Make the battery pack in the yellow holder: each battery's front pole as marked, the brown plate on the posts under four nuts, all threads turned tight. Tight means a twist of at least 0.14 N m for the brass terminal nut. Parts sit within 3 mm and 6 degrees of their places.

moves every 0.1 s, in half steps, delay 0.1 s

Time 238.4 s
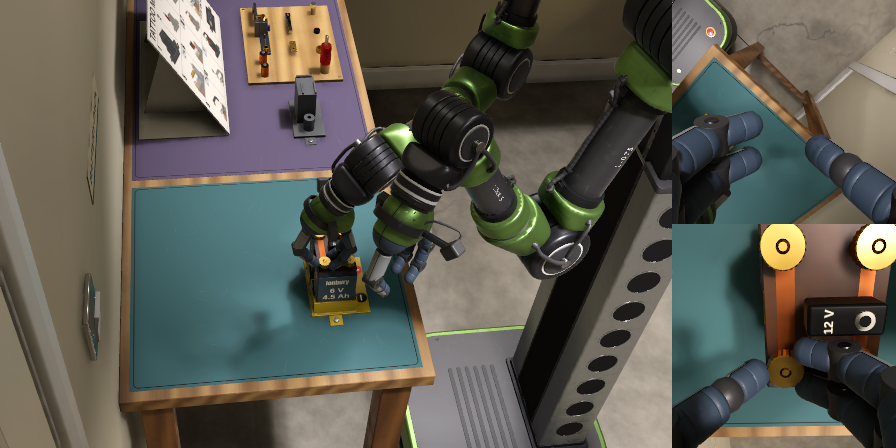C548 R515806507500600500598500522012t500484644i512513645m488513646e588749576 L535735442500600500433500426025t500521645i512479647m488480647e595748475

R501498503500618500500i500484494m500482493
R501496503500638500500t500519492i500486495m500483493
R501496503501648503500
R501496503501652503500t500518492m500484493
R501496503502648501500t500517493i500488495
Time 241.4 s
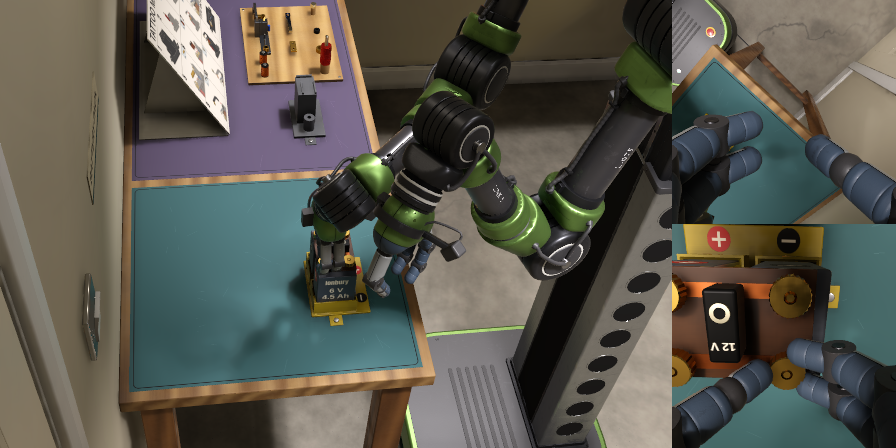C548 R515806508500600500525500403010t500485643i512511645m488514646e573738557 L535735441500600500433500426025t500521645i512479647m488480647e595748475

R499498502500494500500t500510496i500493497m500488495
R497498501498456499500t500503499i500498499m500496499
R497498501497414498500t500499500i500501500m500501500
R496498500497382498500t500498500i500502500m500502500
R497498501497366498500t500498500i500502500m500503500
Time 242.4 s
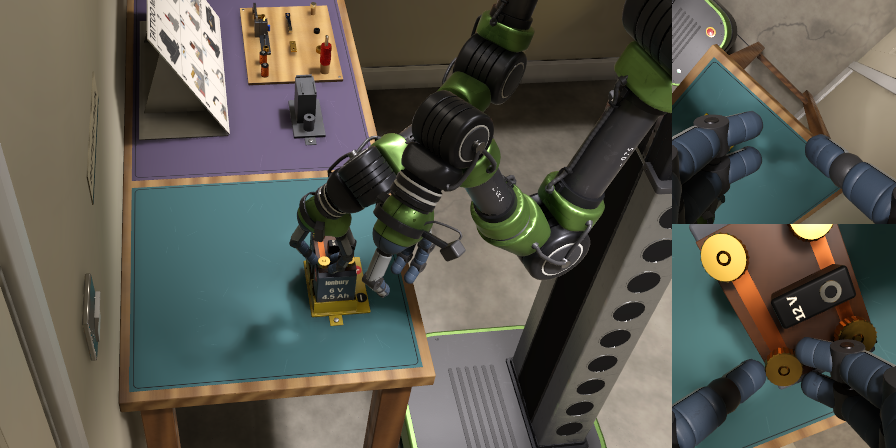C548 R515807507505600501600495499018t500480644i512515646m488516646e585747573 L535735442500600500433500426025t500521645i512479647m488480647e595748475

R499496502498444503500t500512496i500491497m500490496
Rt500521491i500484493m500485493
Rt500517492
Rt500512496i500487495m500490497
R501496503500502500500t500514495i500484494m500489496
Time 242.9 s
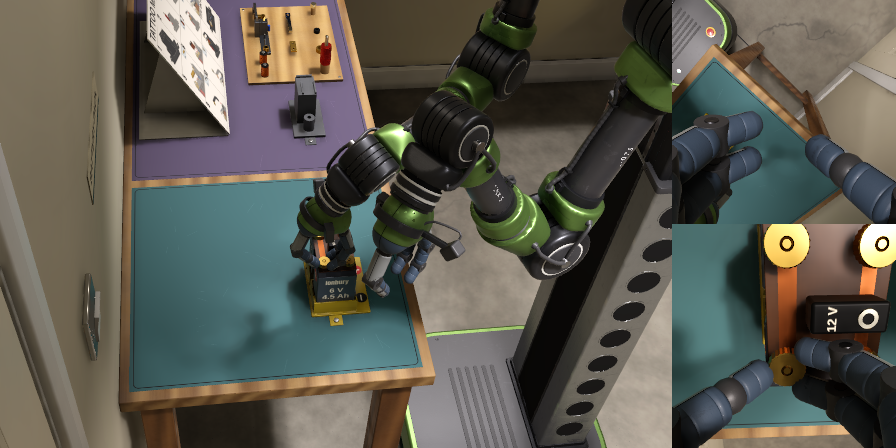C548 R514806507504600501597496523011t500485643i512514646m488511645e586748575 L535735441500600500433500426025t500521645i512479647m488480647e595748475

R501496503500518500500t500516493i500482493m500487495
R501498503500534500500t500519491i500481492m500485494
R501498503500544500500
R501498503500542500500m500486494
R501498503500532500500
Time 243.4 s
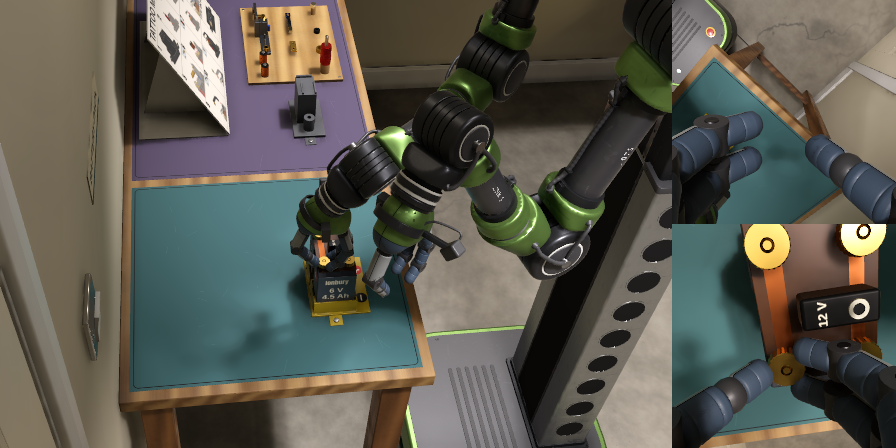C548 R514806507504600500600496507010t500485643i512514646m488511645e586748574 L535735442500600500433500426025t500521645i512479647m488480647e595748475

hold
hold
hold
hold
hold
Rt500510496i500490496m500493497
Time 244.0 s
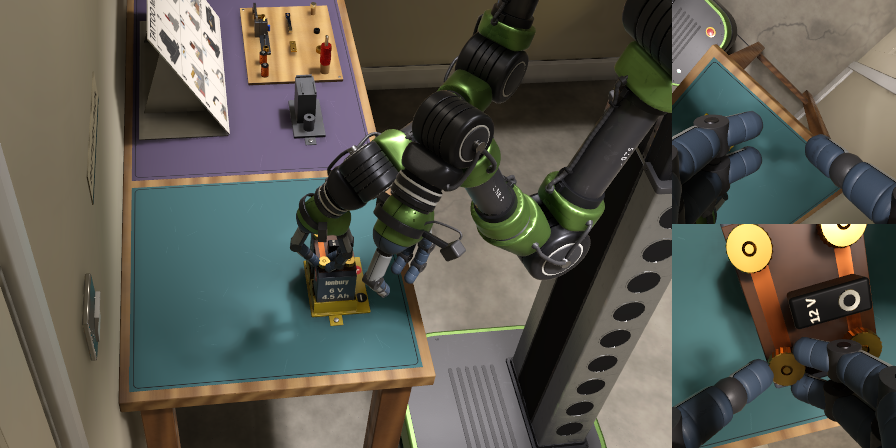C548 R514806507504600500600496496011t500484643i512514646m488512645e585747572 L535735442500600500433500426025t500521645i512479647m488480647e595748475

Rt500499500i500499500m500499500
Rt500498500i500501500m500501500
Rt500497500i500503500m500502500
Rt500498500m500502500
hold
R502498504t500501500i500501500m500501500
hold
R502492504m500501499
R502484504
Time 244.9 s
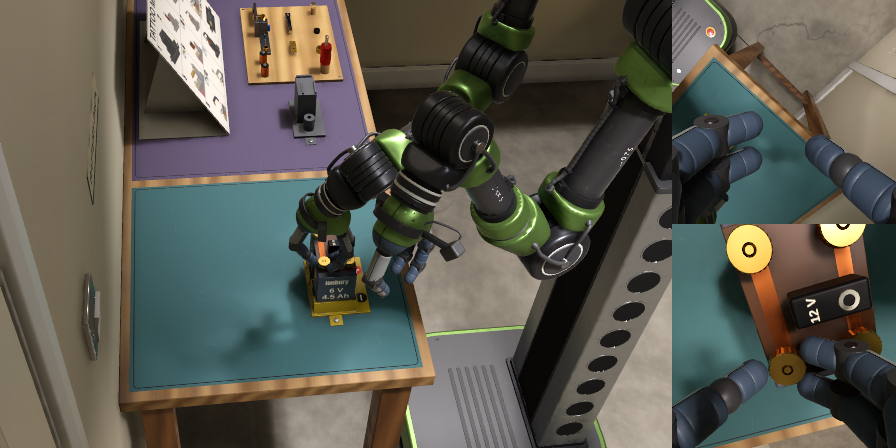C548 R514806507504600500600496496017t500482644i512518646m488515646e585747573 L535735442500600500433500426025t500521645i512479647m488480647e595748475

R510474503500484500500
R525468505500456500500i500502499m500503500
R543472506499430502500t500498501i500502500m500504501
R558482508499412502500t500496501i500502500m500504501
R558494508499416502500t500496502i500502501
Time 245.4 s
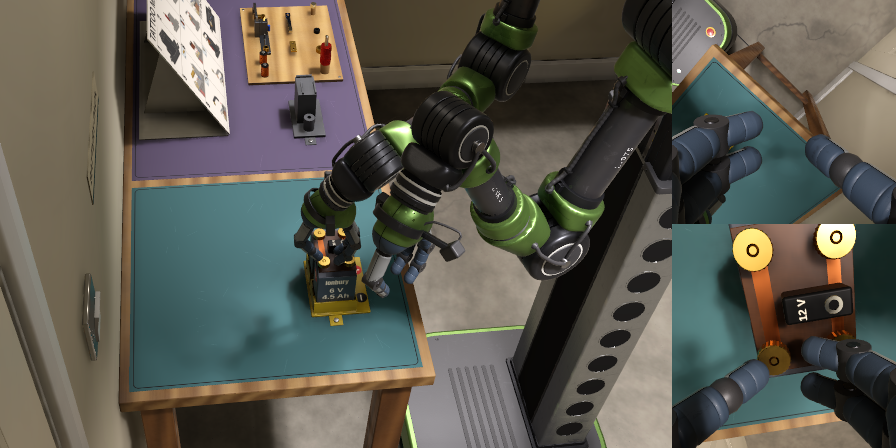C548 R517802507504600501599496514019t500482644i512519646m488517645e588748576 L535735441500600500433500426025t500521645i512479647m488480647e595748475

R547502506500430500500t500497501m500502501
R530504504500452500500
hold
R508502502m500501500
hold
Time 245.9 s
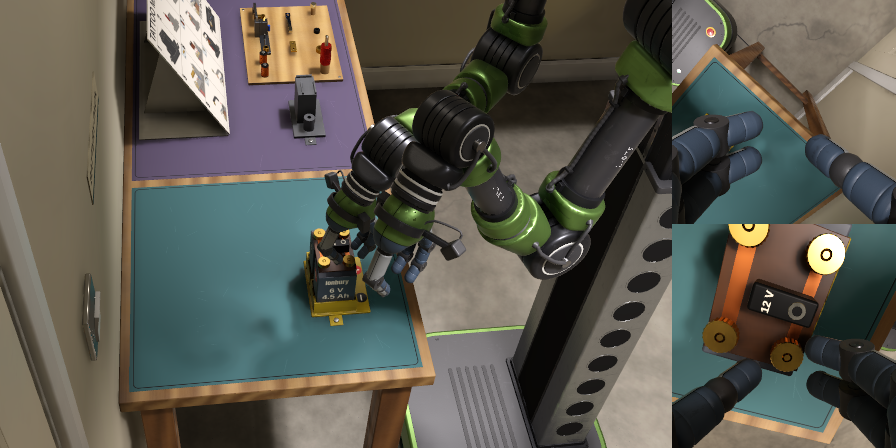C548 R525802508503600503583496555025t500478645i512521647m488520646e594751583 L535735442500600500433500426025t500521645i512479647m488480647e595748475

hold
hold
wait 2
R501504503498500499500m500499500
R499510502
R499516502
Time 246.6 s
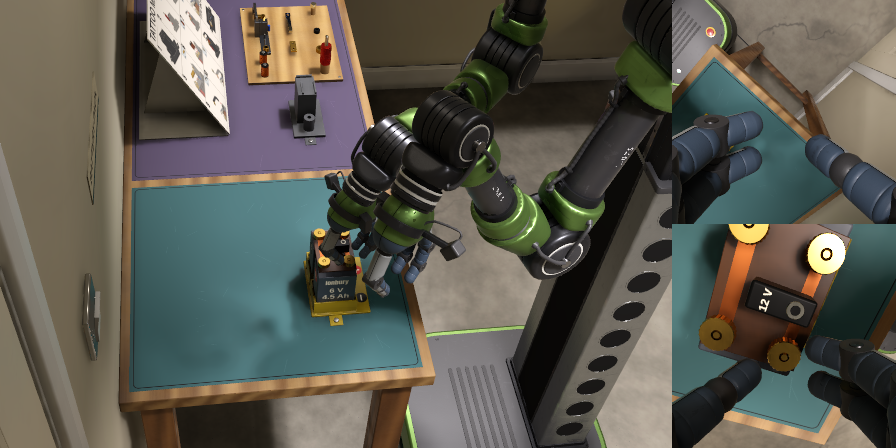C548 R526802508503600503583496556025t500478645i512521647m488521646e594751583 L535735442500600500433500426025t500521645i512479647m488480647e595748475

R502520501
R502518501
R503514502
R502508501500498500500
hold
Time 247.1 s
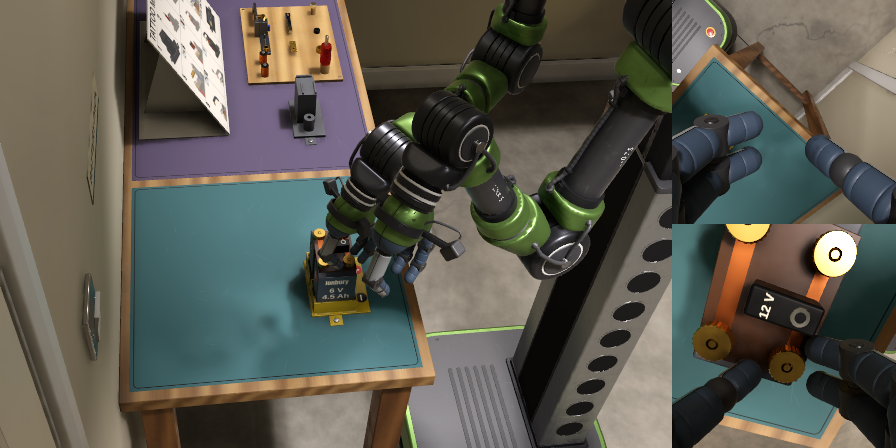C548 R525806508504600502583496556025t500478645i512521647m488520646e594751583 L535735442500600500433500426025t500521645i512479647m488480647e595748475

hold
Rt500503500i500496500m500496500
Rt500504500i500495500
Ri500495500m500496500
Rt500504500i500495500m500496500
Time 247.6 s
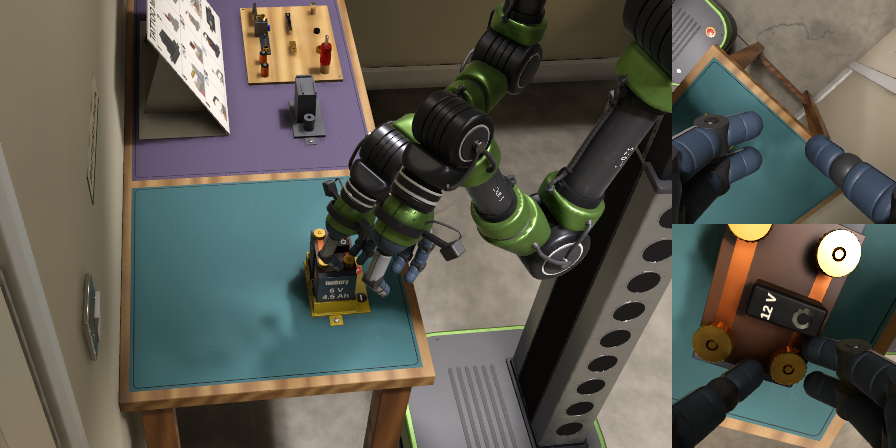C548 R525806508504600502582496557020t500480645i512518647m488518646e594751583 L535735442500600500433500426025t500521645i512479647m488480647e595748475

Rt500504500i500500499m500496500
Rt500499500i500498499m500501500
Rt500507497i500491497m500494498
Rt500515493i500484495m500488495
R501498503500504500500t500515493i500486495m500488495
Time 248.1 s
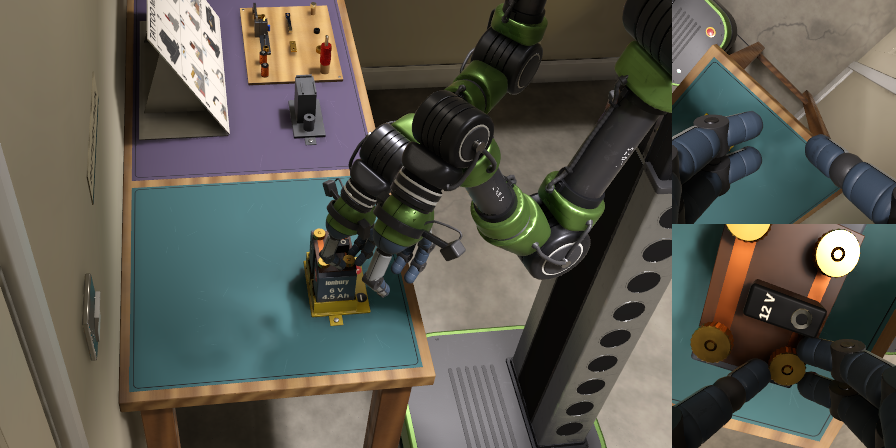C548 R525806508504600502582496557013t500484644i512515646m488514646e594751583 L535735442500600500433500426025t500521645i512479647m488480647e595748475

R501498503500520500500t500515494i500486495m500489496
R501498503500536500500t500516493i500485494
R501498503500544500500t500514494i500486494
R501498503499542502500m500491496
R501498503499530502500t500515494m500490496
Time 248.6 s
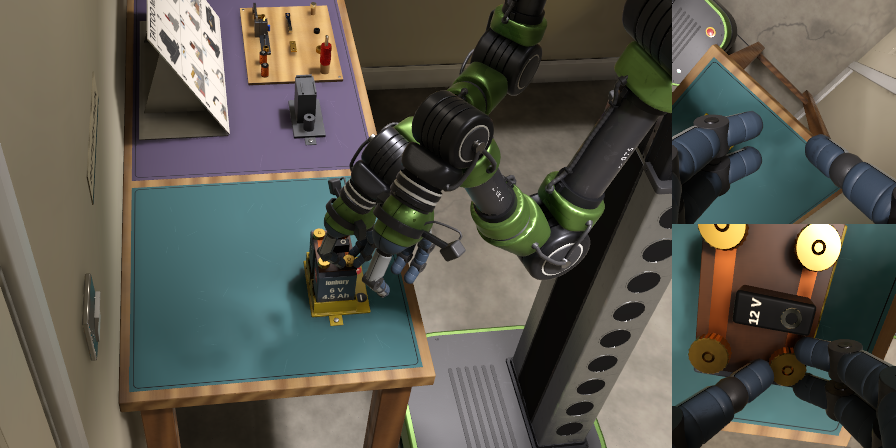C548 R525806508505600502592495539010t500486644i512514646m488512645e593750582 L535735441500600500433500426025t500521645i512479647m488480647e595748475

Rt500517493i500484494m500488495
R502498501500508500500t500519491i500482493m500486494
Rt500520490i500482492m500485493
hold
Rt500519491m500486494
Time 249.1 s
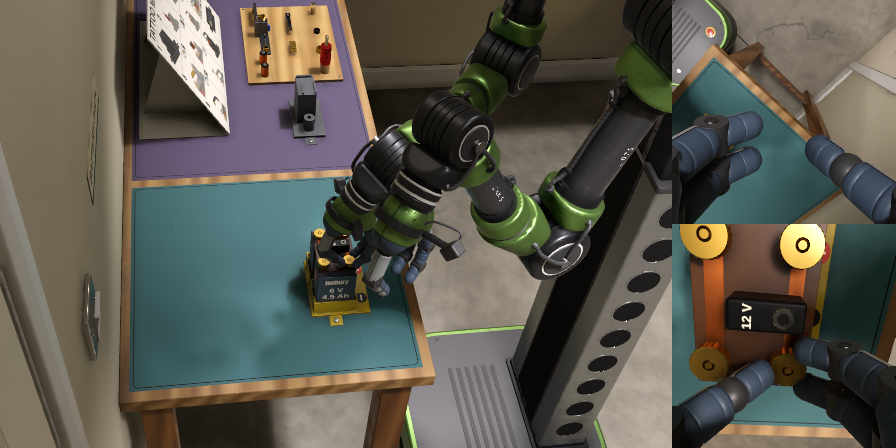C548 R525806508504600501595496532010t500486644i512514646m488512645e593750581 L535735442500600500433500426025t500521645i512479647m488480647e595748475

R502498504500506500500
R502498504500526500500
R502498504500544500500
R501498503500542500500
hold
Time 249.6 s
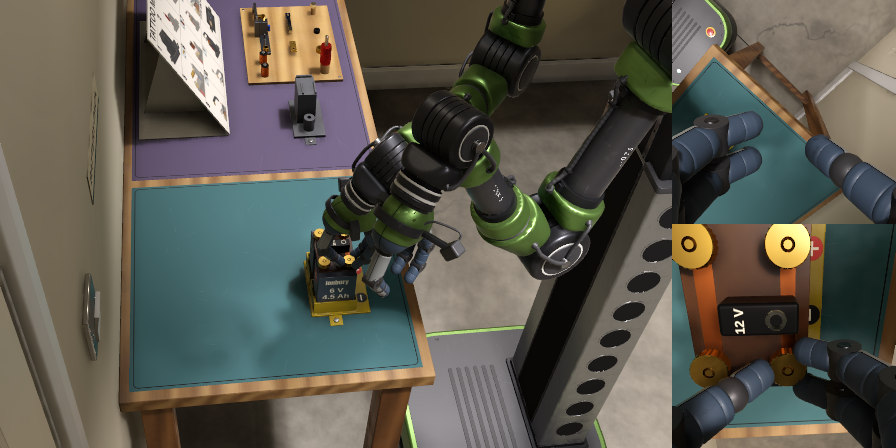C548 R525806508505600500599495516010t500486644i512514646m488512645e592750580 L535735441500600500433500426025t500521645i512479647m488480647e595748475

hold
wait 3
Rt500515494i500486495m500489496
Rt500505498i500495498m500496498
Rt500499500i500501500m500501500
R502498504t500498500i500502500m500502500
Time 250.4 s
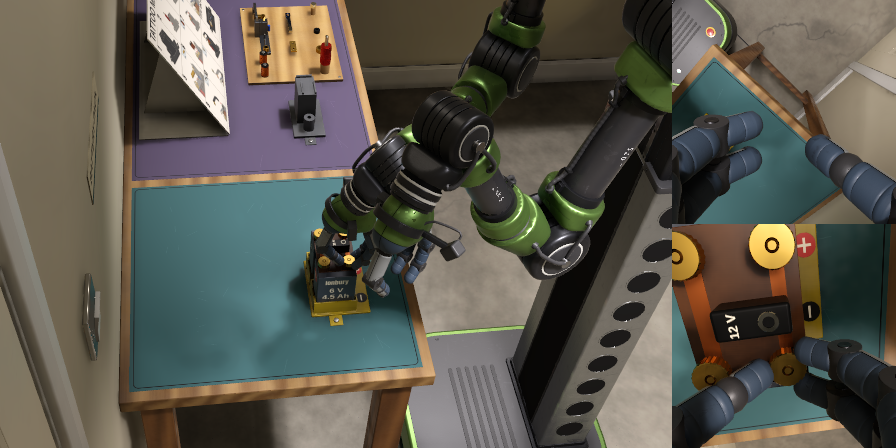C548 R525806508505600500599495511012t500485644i512515646m488513646e592750579 L535735442500600500433500426025t500521645i512479647m488480647e595748475

Rt500497500i500503500m500503500
hold
Rt500498500i500502500m500502500
Rt500499500
R502496501i500502500m500503500
R502490501t500498501i500502500m500504501
R501478505500498500500i500502500
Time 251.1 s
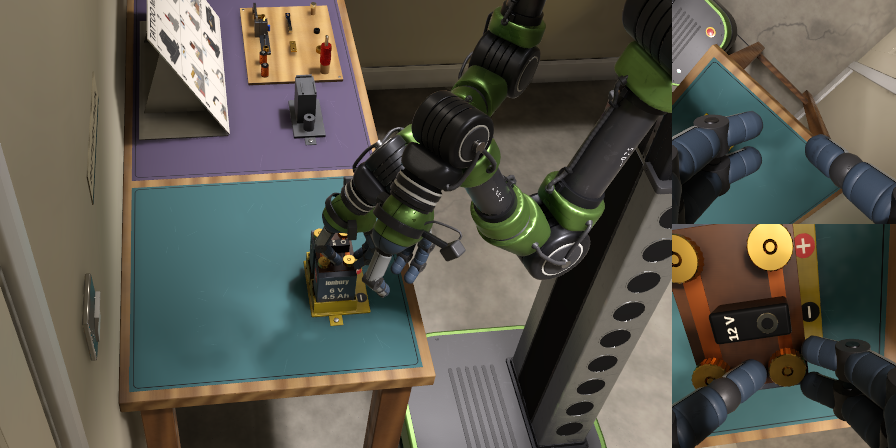C548 R525806508505600500599495510020t500481644i512519647m488517646e592750579 L535735442500600500433500426025t500521645i512479647m488480647e595748475

R499460522499482502500t500498501
R496450546499464502500t500498501
R491460576500448500500m500501500
R489482595500440500500
R490506582500446500500
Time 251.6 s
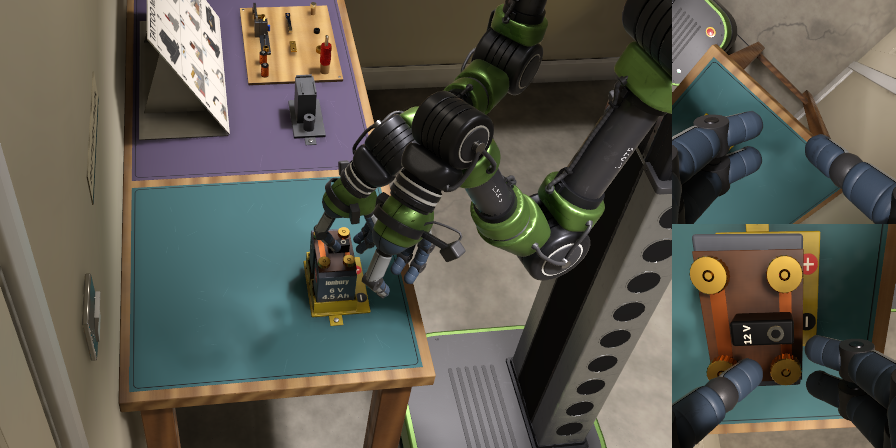C548 R524800514504600501597495525025t500478646i512521647m488520647e594751584 L535735441500600500433500426025t500521645i512479647m488480647e595748475

R493520556499458502500
R497520529
R500512512
hold
R503500502500498500500
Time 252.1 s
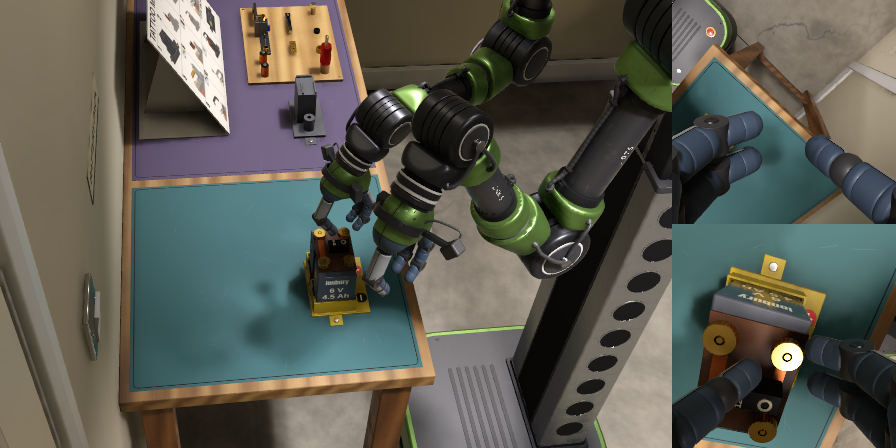C548 R523802524504600502587496550025t500478646i512521647m488521647e599752591 L535735442500600500433500426025t500521645i512479647m488480647e595748475

hold
hold
R503504502
R503510502
R503516499
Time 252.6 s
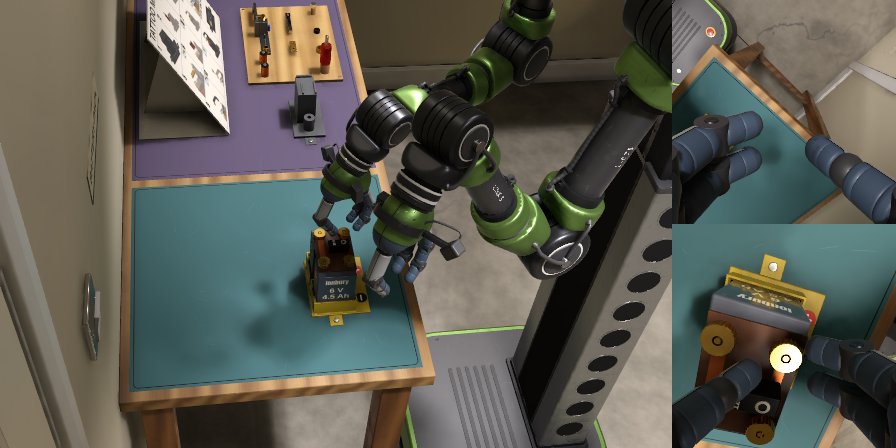C548 R523802525504600502586496550025t500478646i512521647m488521647e599752591 L535735442500600500433500426025t500521645i512479647m488480647e595748475

R503520499
R502518501
R502514501
hold
hold
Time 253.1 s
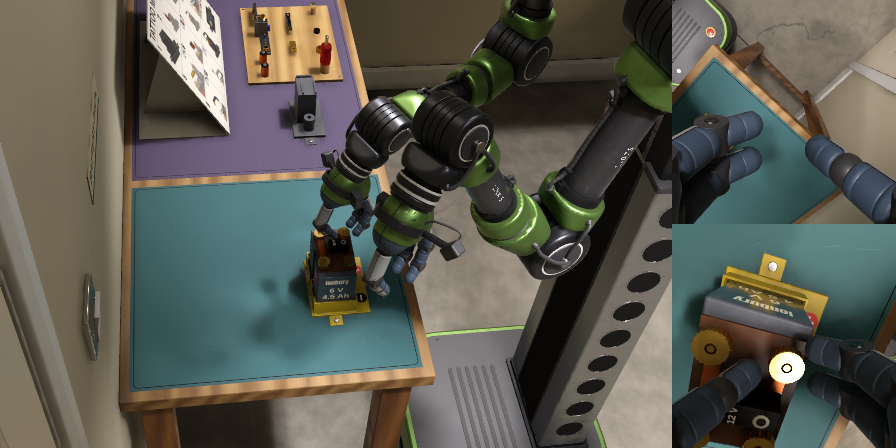C548 R523806524504600502586496550025t500478646i512521647m488521647e599752591 L535735442500600500433500426025t500521645i512479647m488480647e595748475

hold
Rt500505500i500496500m500496500
Ri500495500m500495500
Rt500505500i500495500m500495500
Rt500505500i500495500m500495500
Rt500506498i500496499m500496499
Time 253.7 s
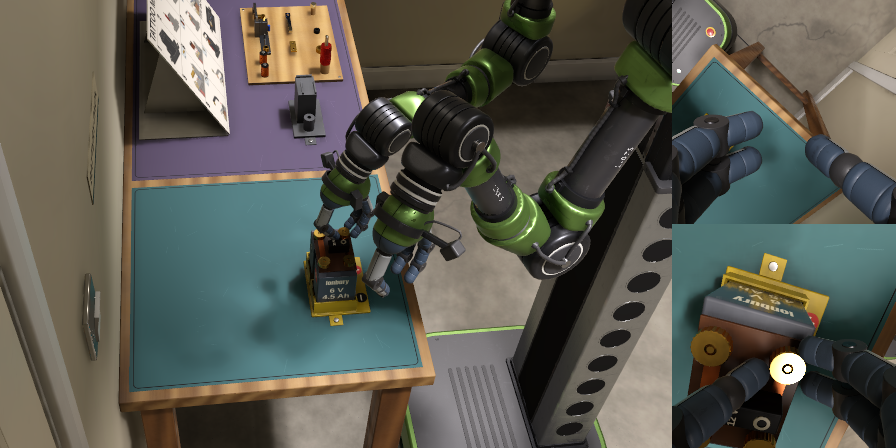C548 R523806524504600502586496550015t500484646i512516647m488515647e599752591 L535735442500600500433500426025t500521645i512479647m488480647e595748475

Rt500513494i500489496m500491496
R503500502500504500500t500519490i500485493m500487494
R502500504500518500500t500516492i500486494m500489495
R502498504500536500500t500516493i500485494m500489496
R502498504500544500500t500518492i500483494m500488496
R502498504502544501500t500519491i500483493m500487495
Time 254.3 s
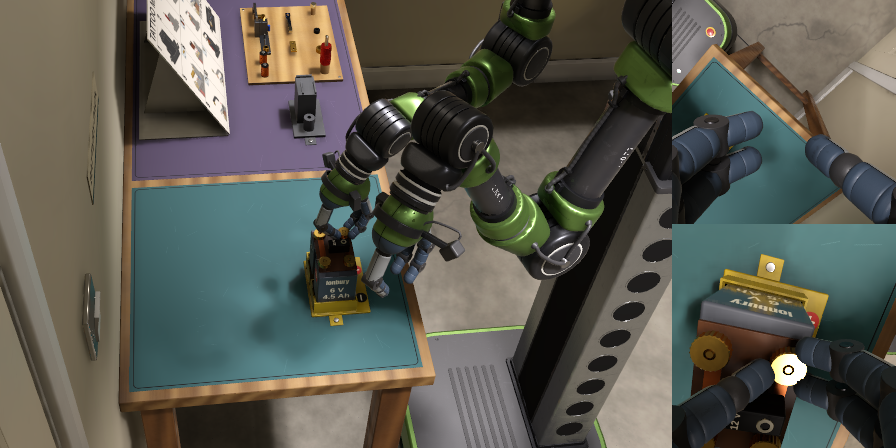C548 R523806524504600501591496541010t500486644i512515646m488512645e599752591 L535735442500600500433500426025t500521645i512479647m488480647e595748475

R501498503502532501500
Rm500489495
hold
Rt500518492i500484494m500489496
hold
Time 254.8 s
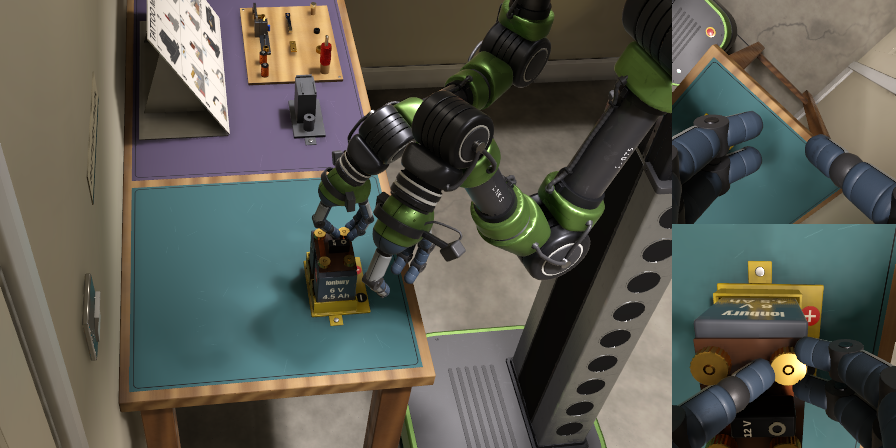C548 R523806524504600501597496525010t500486644i512515646m488512645e598752590 L535735441500600500433500426025t500521645i512479647m488480647e595748475

hold
R502498504500526500500t500517493m500489496
R502498504500550500500
R501498505500564500500t500516493i500485494m500490496
R501498505499564502500t500516493i500486494
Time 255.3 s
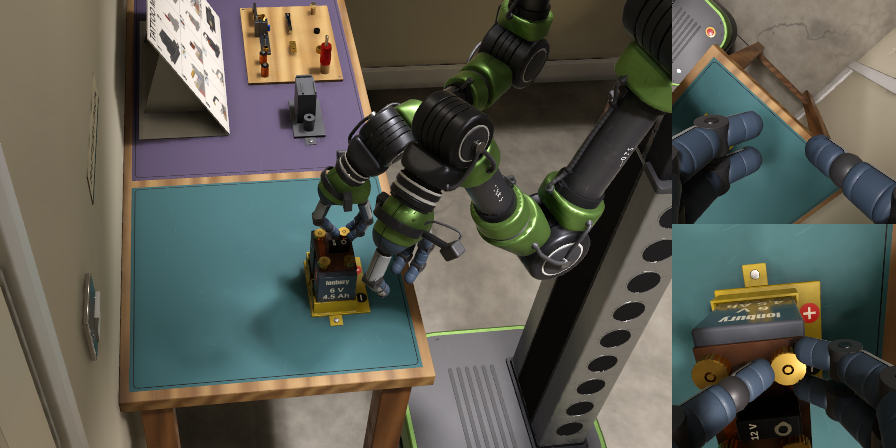C548 R523806524505600501599495510010t500486644i512515646m488512646e598752589 L535735442500600500433500426025t500521645i512479647m488480647e595748475

R502498504499546502500t500515493m500491496
R502498504t500515494i500487495
hold
hold
hold
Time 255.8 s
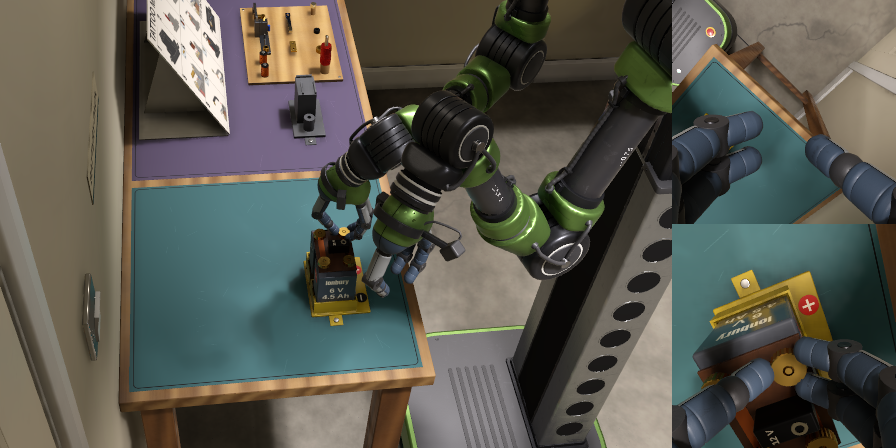C548 R523806525504600499599496486011t500486645i512514646m488513646e596751587 L535735442500600500433500426025t500521645i512479647m488480647e595748475

hold
R503498502500518500500
R503498502500534500500
R503498502500544500500
R502498501500542500500
R502498501500530500500i500490496m500488496
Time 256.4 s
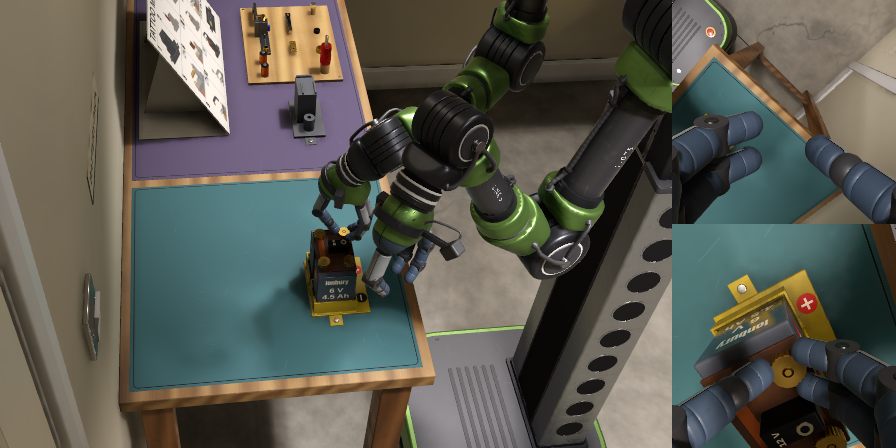C548 R523806525504600499595496470011t500486645i512512646m488514646e595751585 L535735442500600500433500426025t500521645i512479647m488480647e595748475

Ri500491496
Rm500487495
Rt500514494i500492496
hold
hold
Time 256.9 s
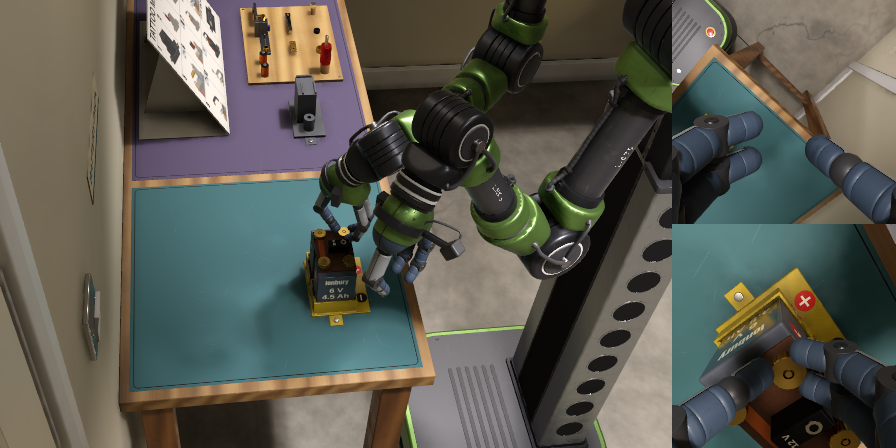C548 R523806525504600499592496461011t500486645i512512645m488515646e594751584 L535735442500600500433500426025t500521645i512479647m488480647e595748475

Rt500507498i500496499m500493498
Rt500501500i500500501m500500501
Rt500499500i500501500m500501500
Rt500497500i500502500m500503500
Rt500496499i500504499m500504499
hold
Rt500498500
Ri500501500
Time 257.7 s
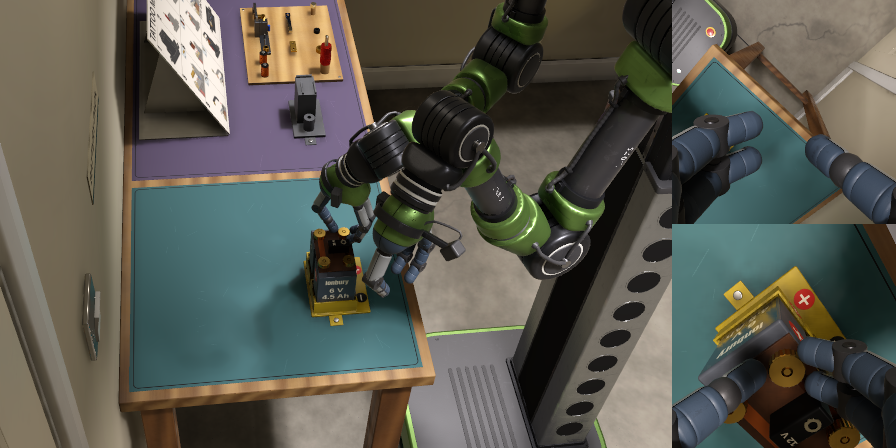C548 R523806525504600498592496461020t500481644i512517646m488519646e594751584 L535735442500600500433500426025t500521645i512479647m488480647e595748475

R502498501499482502500
R503498499500448504500t500501500
R503498499501418505500
R503498499501398503500t500501500i500501500
R502498501500392500500t500499500i500502500
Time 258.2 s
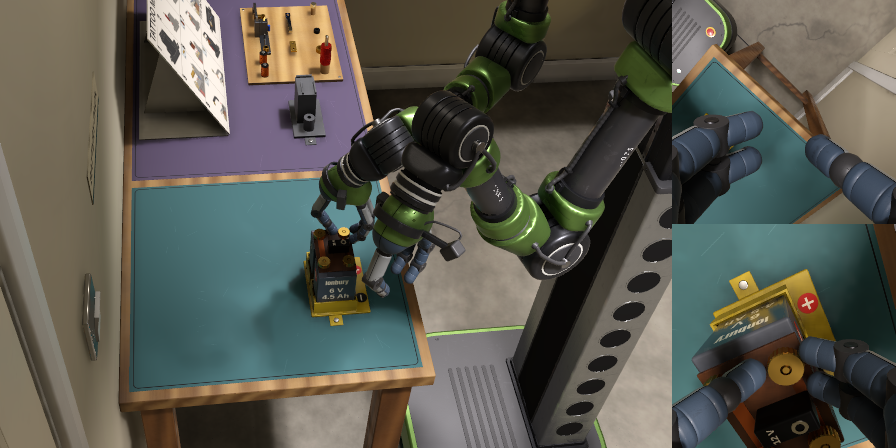C548 R523806525503600500599497488021t500481645i512517646m488520646e596751586 L535735442500600500433500426025t500521645i512479647m488480647e595748475

R502500501499388497500
R500500500498406499500t500503501i500497501m500496501
R500498500500438500500i500497501
Ri500497501m500495500
R502500501500488500500t500501500i500499500m500499499
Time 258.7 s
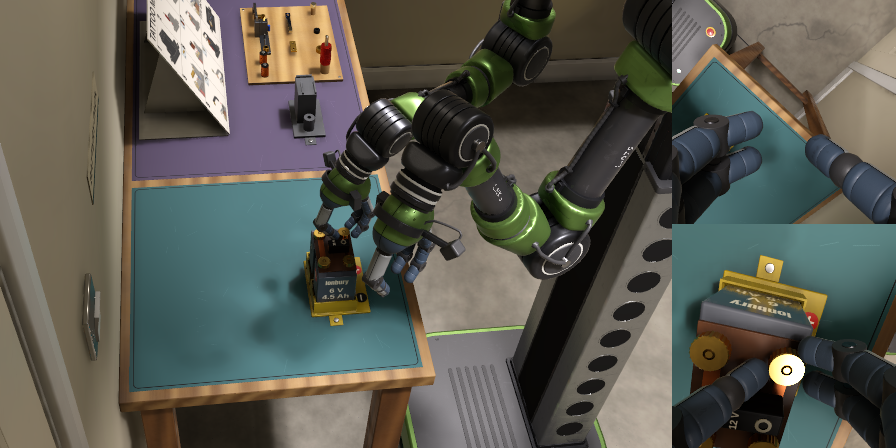C548 R523806524504600502588496548017t500483646i512516647m488517647e599752591 L535735442500600500433500426025t500521645i512479647m488480647e595748475

Rt500509496i500493497m500493497
Rt500517492i500487495m500487495
R501500503500510500500t500521490i500484493m500484494
R502498504500528500500t500520490i500484493
R502498504500542500500t500521490i500483493m500486494
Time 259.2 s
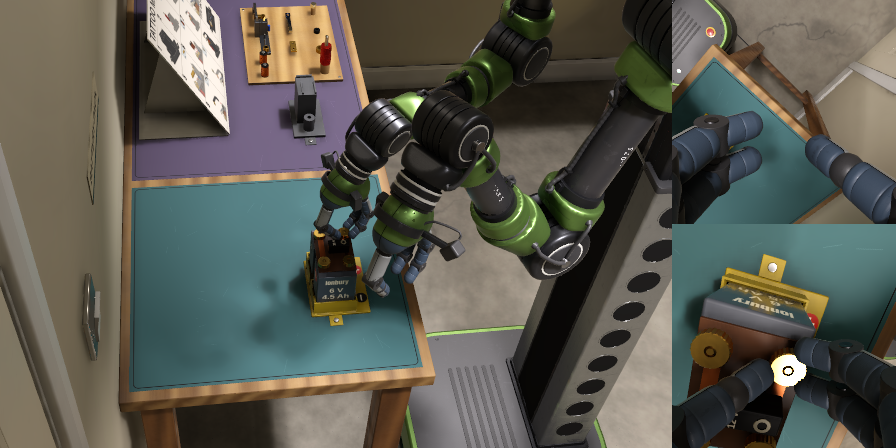C548 R523806524504600502587495548010t500486644i512515646m488513645e599752591 L535735442500600500433500426025t500521645i512479647m488480647e595748475

R502498504500546500500t500520490
R502498504500538500500
hold
R503498502499514502500
hold
